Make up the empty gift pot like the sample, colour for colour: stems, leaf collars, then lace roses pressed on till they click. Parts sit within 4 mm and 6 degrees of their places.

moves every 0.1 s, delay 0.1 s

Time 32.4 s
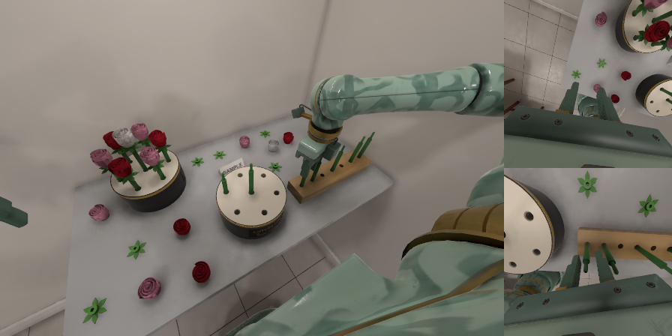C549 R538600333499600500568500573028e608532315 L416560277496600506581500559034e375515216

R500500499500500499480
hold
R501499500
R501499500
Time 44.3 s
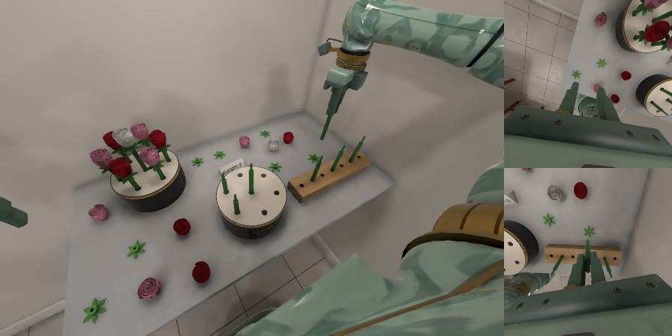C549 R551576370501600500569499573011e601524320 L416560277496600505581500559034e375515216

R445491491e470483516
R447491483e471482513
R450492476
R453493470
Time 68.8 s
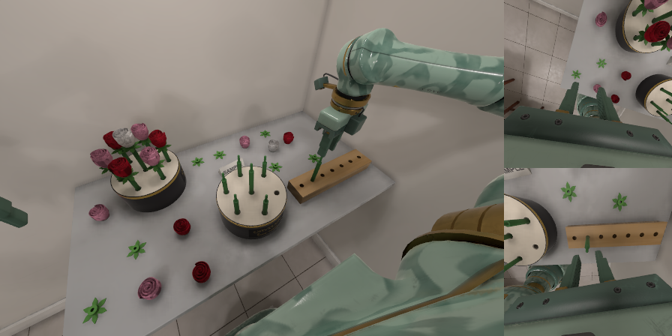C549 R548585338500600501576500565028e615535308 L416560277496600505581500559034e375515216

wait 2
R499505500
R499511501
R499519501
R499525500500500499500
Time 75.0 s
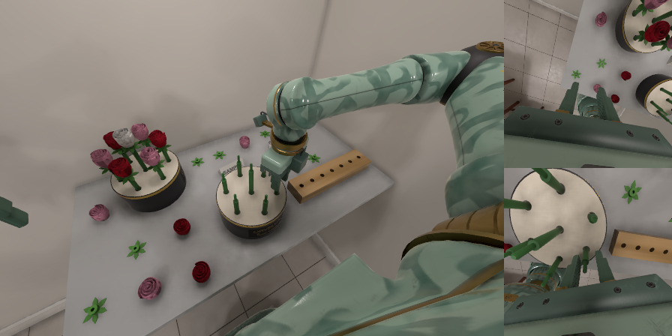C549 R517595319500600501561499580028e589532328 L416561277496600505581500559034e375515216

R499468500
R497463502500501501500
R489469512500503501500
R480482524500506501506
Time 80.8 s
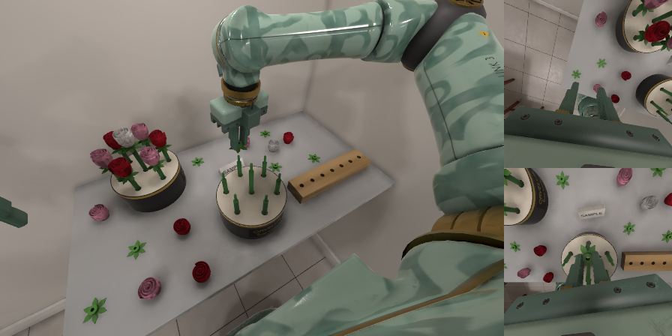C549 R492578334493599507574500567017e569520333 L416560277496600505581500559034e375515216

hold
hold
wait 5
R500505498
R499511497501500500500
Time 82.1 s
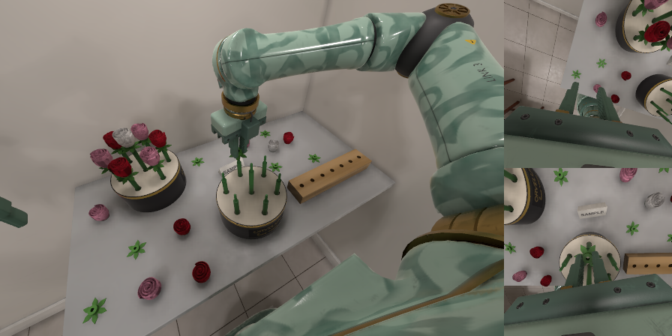C549 R492584333493599508574500567017e569524334 L416560277496600505581500559034e375515216

hold
R500501499
hold
hold
R501506500
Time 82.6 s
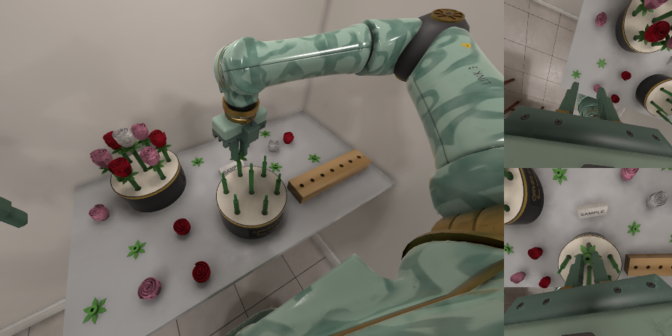C549 R491586333493599508574500567017e568524334 L416560277496600506581500559034e375515216

R501511500
R500513500
R500510500
R500506499
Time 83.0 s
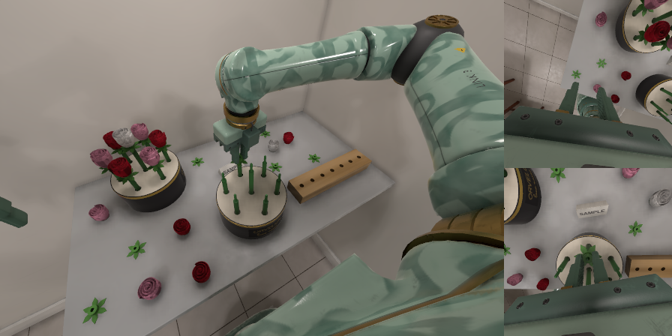C549 R491590333493599508574500567017e568527335 L416560277496600505581500559034e375515216

R501502499500500500517
hold
hold
hold
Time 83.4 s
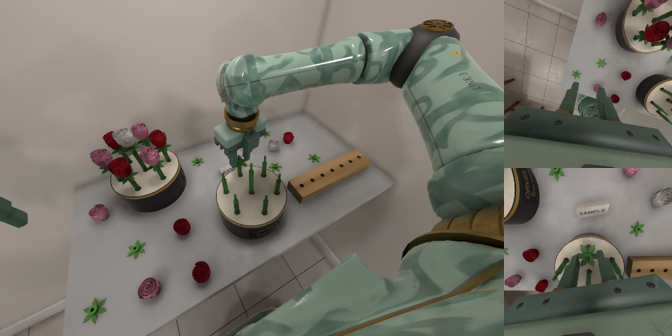C549 R492591333493599508574500567034e568528335 L416560277496600505581500559034e375515216

R500498500
R500490500
R499481500
R498475503
R496474508501499500500
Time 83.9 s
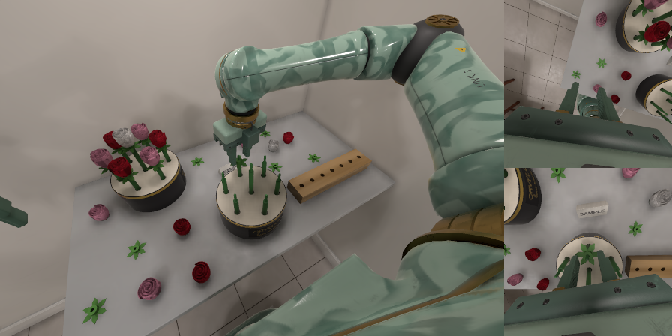C549 R491586333493599508574500567034e568524334 L416560277496600505581500559034e375515216

R491487520501497501500
R485502531501495501500
R481515538502494501500
R478522539502493501500
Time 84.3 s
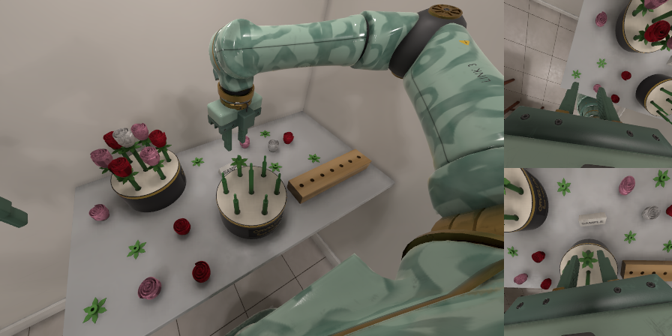C549 R486583343491599509571500571034e563526335 L416560277496600506581500559034e375515216

R475526537503493502500
R471527533503493502500
R466527528503493502500
R461527523503493502500
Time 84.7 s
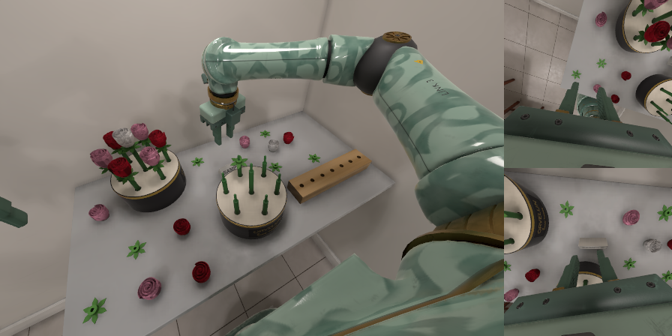C549 R475593357488599510563500577034e551535337 L416560277496600506581500559034e375515216

R458526517503492503500
R457526512503492503500
R460527510503493502500
R466527508502495502500
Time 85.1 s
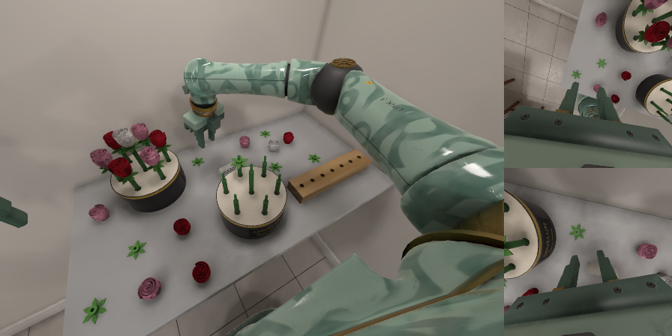C549 R457604364484598510555500584034e533544333 L416560277496600505581500559034e375515216

R478523505502497502500
R489518502502498501500
R497510501
hold
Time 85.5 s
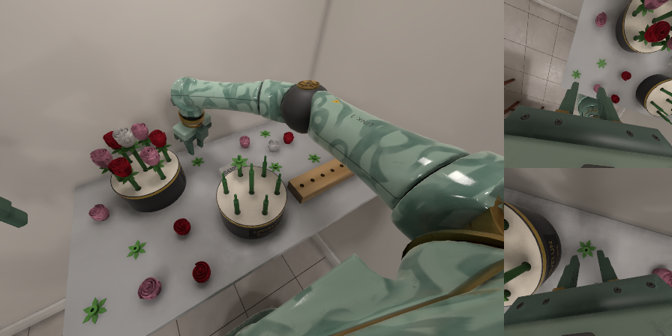C549 R449613365482598511551500586034e525549330 L416560277496600505581500559034e375515216

hold
hold
hold
R499507498
R497515497
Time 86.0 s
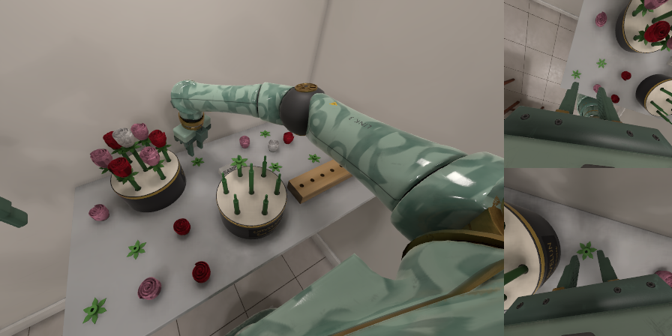C549 R449614366482598511551499586034e525550330 L416560277496600505581500559034e375515216

R497523497
R499526498
R500522498
R500515500
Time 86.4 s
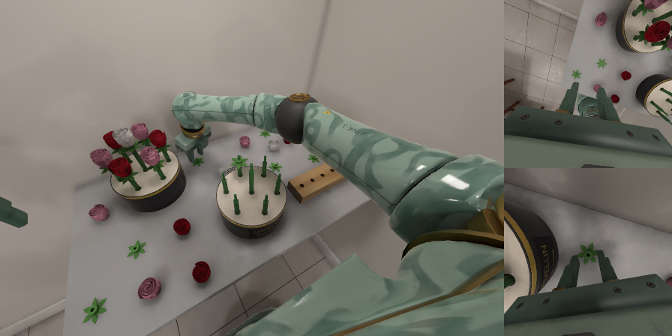C549 R448623364482598511551500586034e523555328 L416560277496600505581500559034e375515216

R500506500
hold
hold
hold
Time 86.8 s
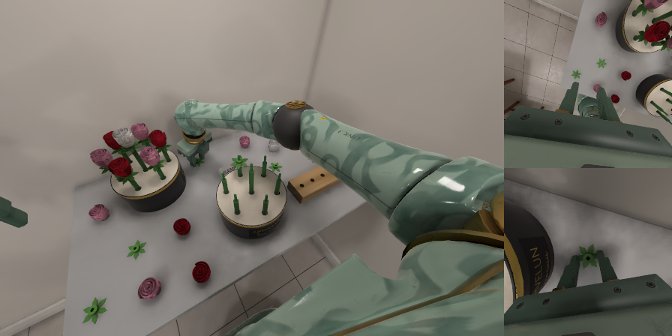C549 R448626364482598511551500586034e522556327 L416560277496600506581500559034e375515216

R500500500500500500479
hold
hold
hold
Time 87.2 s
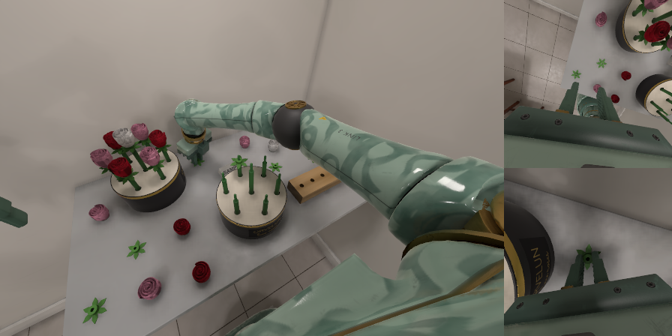C549 R448626365482598511551500586017e522556327 L416560277496600506581500559034e375515216

R501495499
R501485499
R504471498499502500500
R510459496499504501500e520474513
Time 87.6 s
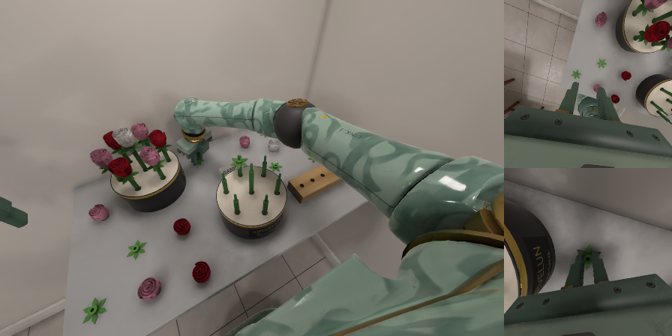C549 R448622364482598511551500586017e524553329 L416560277496600505581500559034e375515216

R518454492499506501500
R527455488499507500500
R535460484499508500500
R540464483499508500500
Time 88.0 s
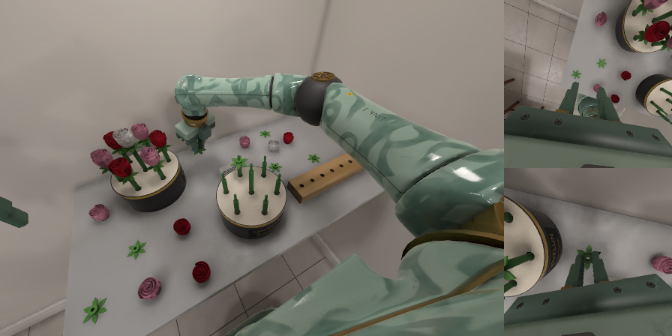C549 R457604361482598513558500581017e540542335 L416561277496600505581500559034e375515216

R543468480499508500500
R543470477499508499500
R540471473498508499500
R537471470498508499500
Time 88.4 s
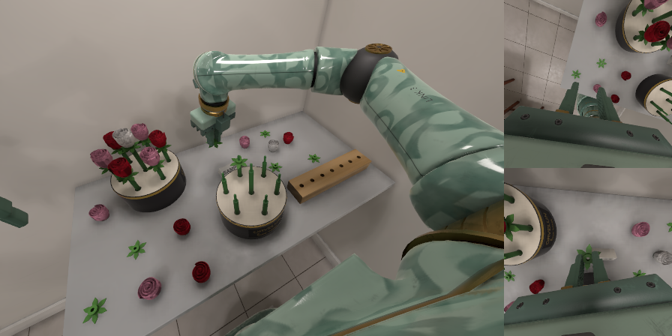C549 R474591353484598515567500574017e558532336 L416561277496600505581500559034e375515216

R534471466499508500500
R532470462499509500500
R528470459499508500500
R525471457498508499500
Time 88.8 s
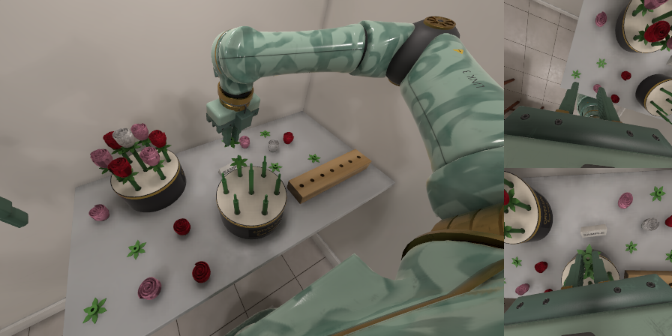C549 R488579339485597516576501565017e571523333 L416561277496600505581500559034e375515216

R522474458498508499500
R520478460499507499500
R517487467499504500500
R511500478499502500500
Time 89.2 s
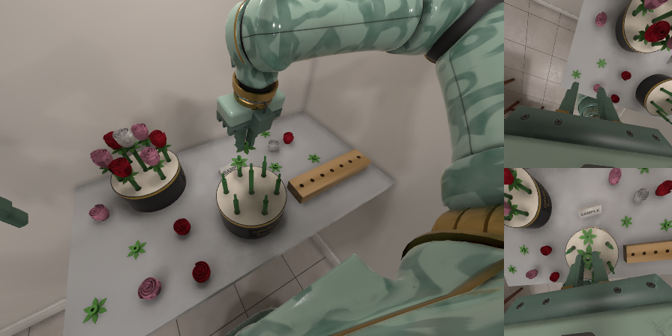C549 R498569323487598518582500557017e577514330 L416561277496600505581500559034e375515216

R505506489
R502505496
hold
hold
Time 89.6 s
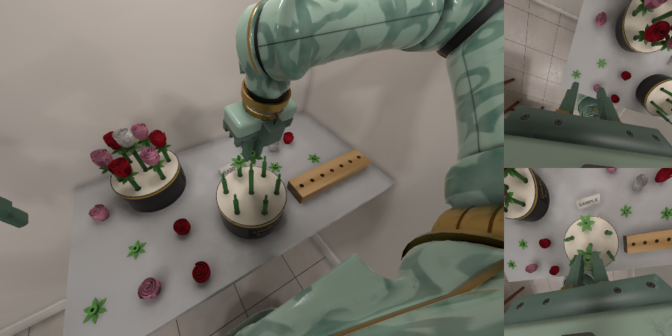C549 R500571319488598517582501557017e578514329 L416561277496600505581500559034e375515216

hold
hold
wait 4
R500504499
R499509499501500499500
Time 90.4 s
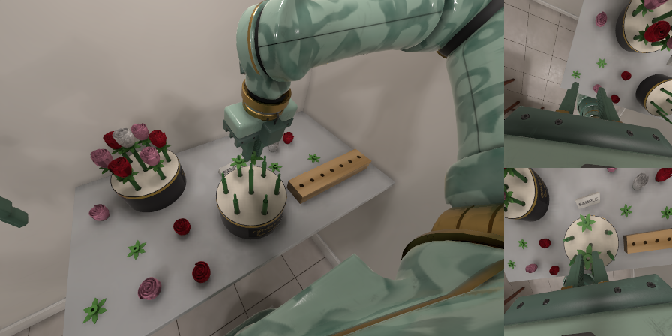C549 R500571319488598517582501557017e577515330 L416561277496600506581500559034e375515216

R500512499
R500511500
R500510500
R501507500
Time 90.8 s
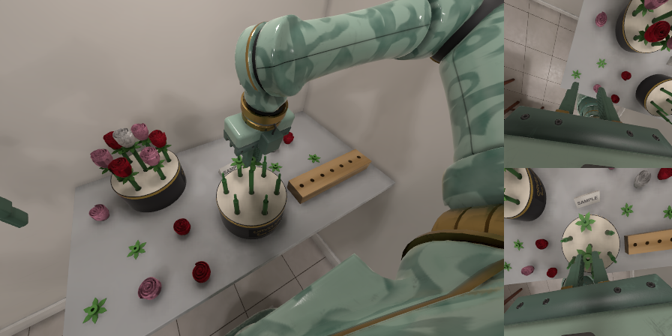C549 R500577319488598518582500557017e576517331 L416560277496600505581500559034e375515216

R501504499
R500501499
hold
hold
R501506500
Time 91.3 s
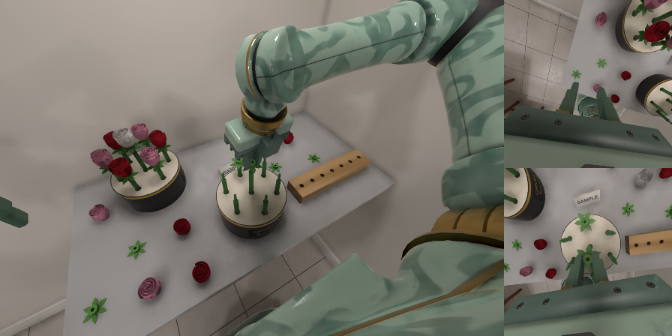C549 R500577319488598518582500557017e576518331 L416561277496600506581500559034e375515216

R501512500
R500513500
R500510500
R500506499
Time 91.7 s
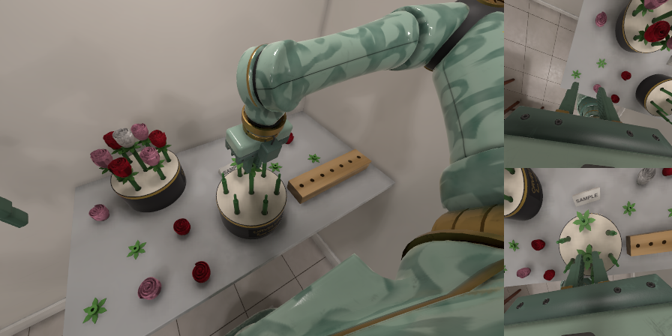C549 R500581319488598517582500557017e576520332 L416561277496600505581500559034e375515216

R501502499500501500518
hold
R500499500500500500500
hold
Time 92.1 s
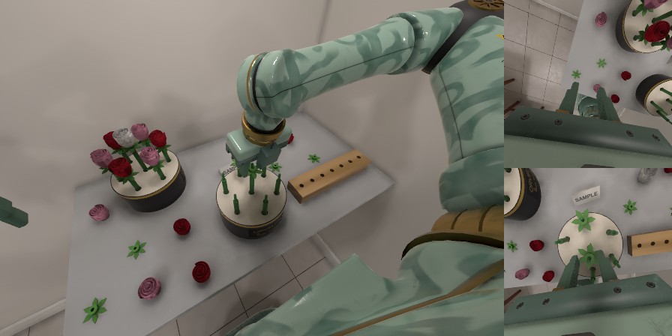C549 R500583319488598517583500556035e576521332 L416561277496600506581500559034e375515216

R500498500
R500490499
R500481500
R502475503
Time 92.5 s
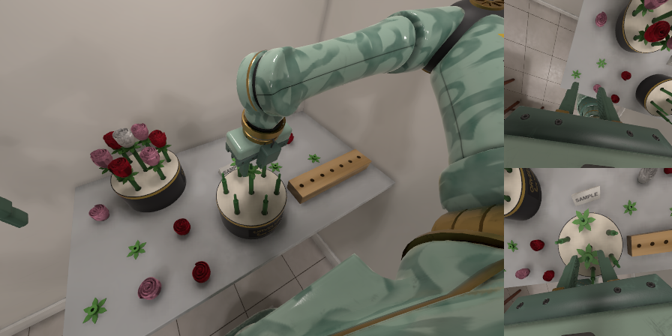C549 R500580319488598517583500556035e576518331 L416561277496600505581500559034e375515216

R506475509499502500500
R513487521498504499500
R518503532497505498500
R522517539496506497500
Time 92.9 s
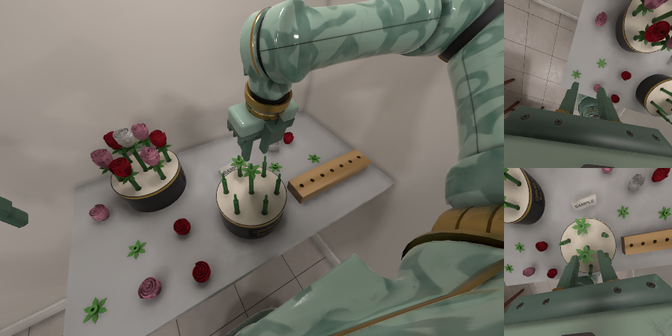C549 R503573325490598516585500553035e582518329 L416561277496600506581500559034e375515216

R523523541496507497500
R523525542496508498500
R523526540497508498500
R522529538497508498500
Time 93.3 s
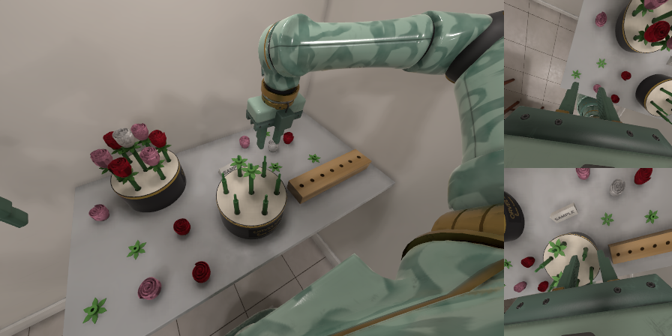C549 R512582342494599510590500544035e588526328 L416560277496600506581500559034e375515216

R521533537496508498500
R518537533496508498500
R515542527496508498500
R511544518497507498500
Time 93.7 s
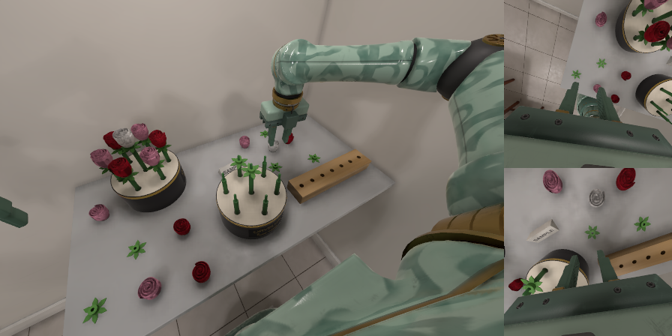C549 R520596357498600504594500534035e588533329 L416560277496600506581500559034e375515216

R507542511498506498500
R504533506499504499500
R501522502
R500511500
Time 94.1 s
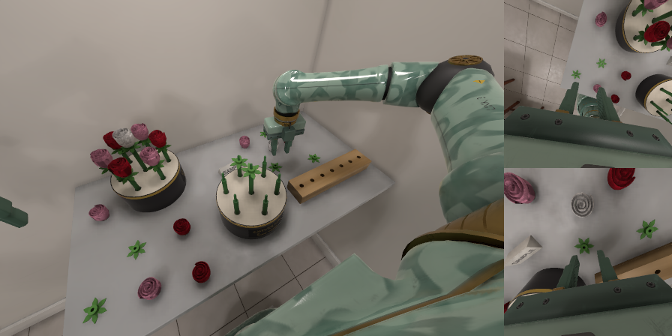C549 R522612361500600500596500527035e586539330 L416561277496600506581500559034e375515216

hold
hold
hold
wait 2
R497506497
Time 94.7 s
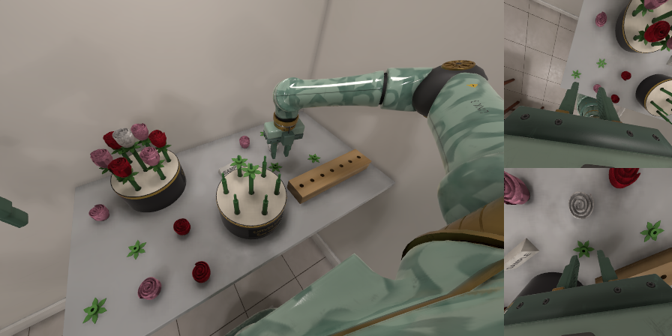C549 R522614361500600501596500527035e586540330 L416561277496600505581500559034e375515216

R494514496
R494522495
R496526497
R498522498e494507502
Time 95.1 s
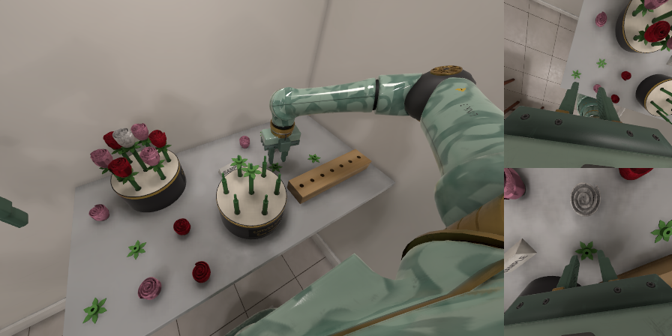C549 R519623359500600500596500527035e583544331 L416561277496600505581500559034e375515216

R499515499
R500506500500500500500
hold
hold
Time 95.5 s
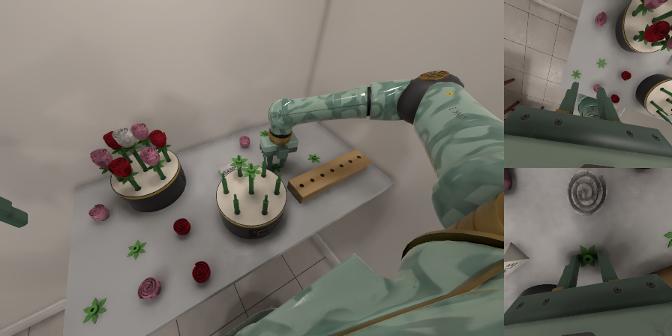C549 R519626359500600500596500527035e582545331 L416560277496600506581500559034e375515216

hold
hold
R500500499500500500479
hold
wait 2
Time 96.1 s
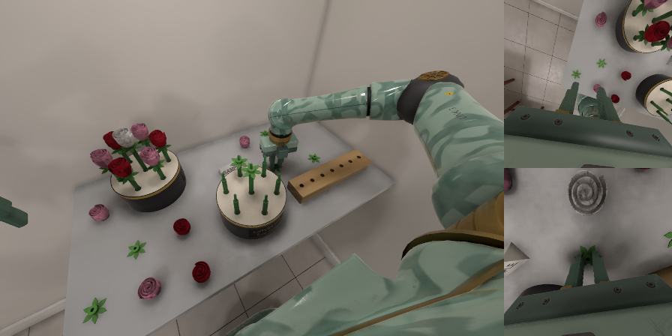C549 R519626359500600500596500527017e582545331 L416560277496600506581500559034e375515216

R500498500 L501501500
R500490500500499500496 L502507501
R500479500 L504516503
R500465499500497500500 L506528506499501499500
R500454498499495500500 L509537509499502499500
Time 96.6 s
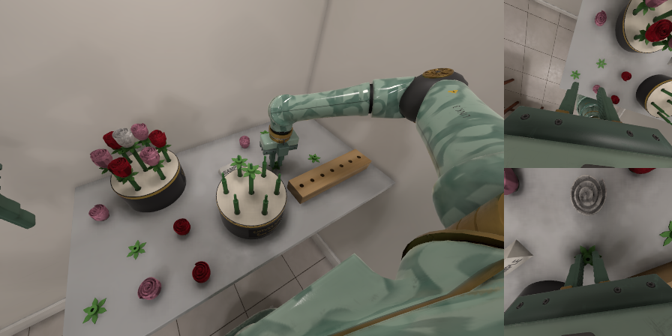C549 R519618359500600500596500529017e584541331 L417567278496600505581500559034e375518219

R499448497499493500500 L510544511499502499500
R498447494499492500500 L511546511499502499500
R496448485500491500500 L511547511499502499500
R495451477500491500500 L511548511499502499500
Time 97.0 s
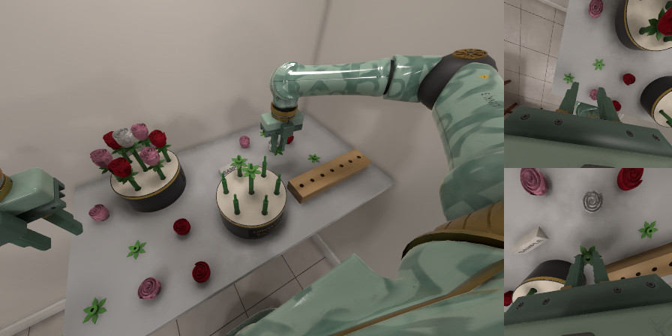C549 R519599358500600500593500538017e587533329 L421584282497600503582500557034e375527227

R493458467499491500500 L511548511499502498500
R491465460499491500500 L510547511499502498500
R489474453499492500500e500480497 L508542509499502499500
R488480449499492500500e497482498 L506537506
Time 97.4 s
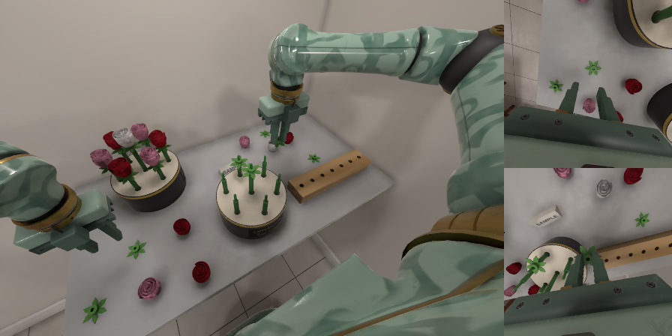C549 R516583344500600501587500549017e588525328 L425604287500600500584500554034e378537235

R488483447499491500500 L504527503500501500500
R488485447499491500500 L502517501
R488485446499491500500
R488487448499491500500 L500501500
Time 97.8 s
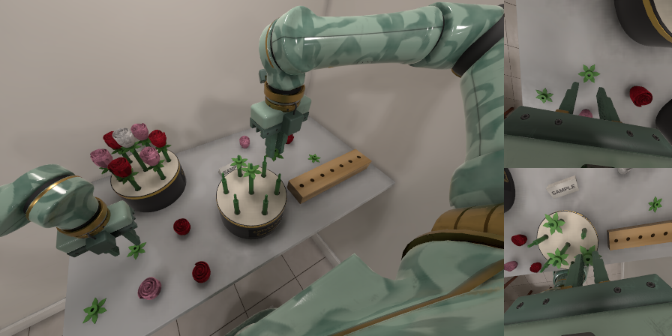C549 R512576323500600501580499559017e585518328 L426614289500600500585501553034e379542237

R490493454499493500500
R492500463499495500500
R495505477
R498508489
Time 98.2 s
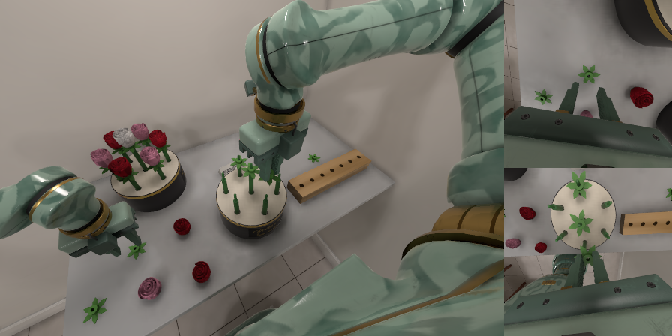C549 R509575306500600501575499566017e578514329 L426614289500600500585500553034e379542237

R500506496
hold
hold
hold
hold
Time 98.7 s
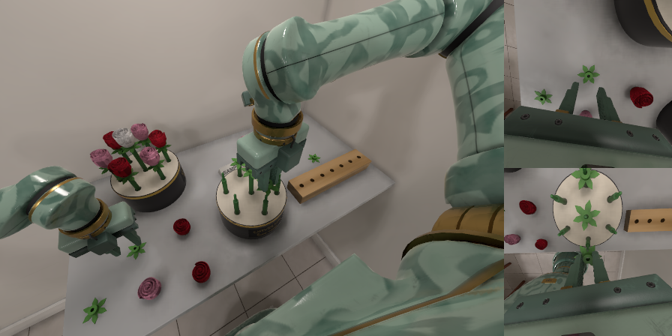C549 R509576304500600500575500566017e577514330 L426614289500600500585500553034e379542237

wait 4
R500507499 L498506502
R501514499 L496513505
R501519499 L496521505500500499500
R501519499 L497524504
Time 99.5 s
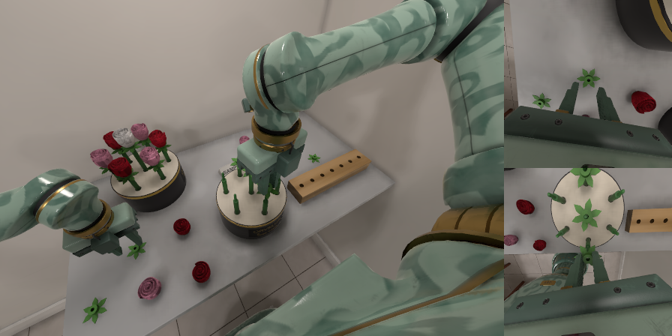C549 R509581304500600500575500566017e577517331 L425619290500600500585500553034e380545237

R500516499 L499521502
R500510500 L500513501
R501505500 L500506500
R501501499
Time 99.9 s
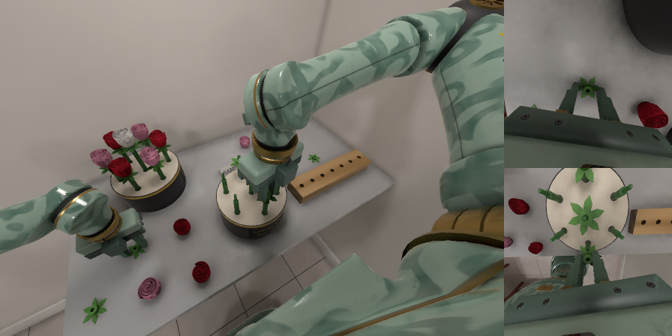C549 R509586304500600500575500567017e576520332 L425626291500600500585500553034e380548238

hold
hold
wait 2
L501499499500500500479
hold
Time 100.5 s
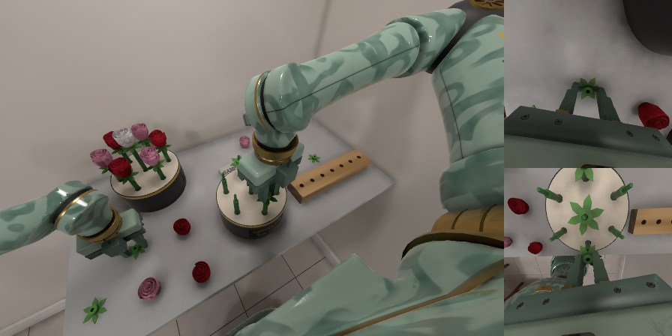C549 R509586304500600500575500567017e576520332 L425626291500600500585500553023e380549238

hold
hold
R500503500
R500509500 L500500500500500500496
R500513500
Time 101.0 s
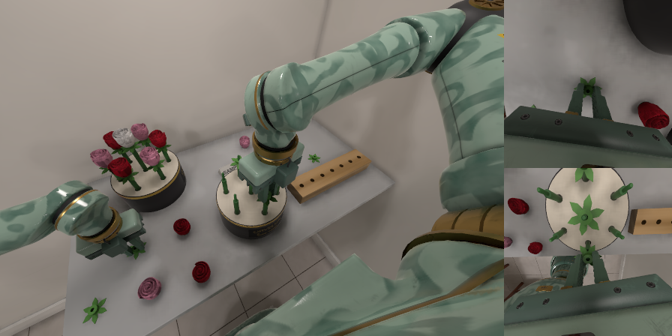C549 R509587304500600500575500567017e576521332 L425626291500600500585500553017e380548238

R501512499
R501508500 L500494500
L501484500
R500501499500500499517 L508473504500501500500
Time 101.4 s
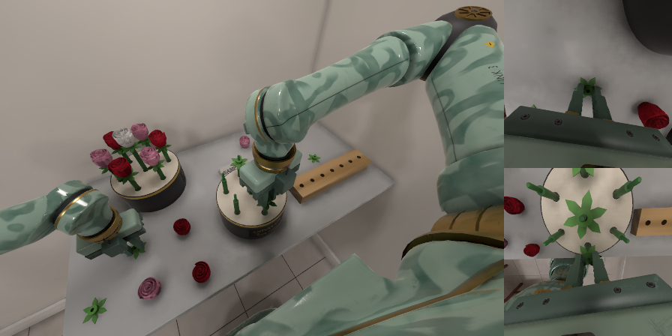C549 R509591304499600500575500567017e576524332 L425624291500600500585500553017e380547238

L519464509500503500500
R500495500500500500500 L529461514500505500500
R501483500 L537462517500506500500
R502474504 L540465519500505500500
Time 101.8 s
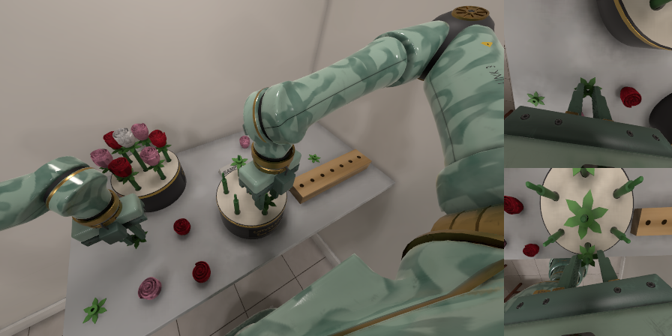C549 R509590304500600500575500566034e576522332 L433609295500600500587499549017e385539246

R504471511501499501500 L541467520500505500500
R509479524501499502500 L542468520500506500500e530486531
R514492539503499503500 L543467520500506500500
R518505549504498503500 L542467520500506500500
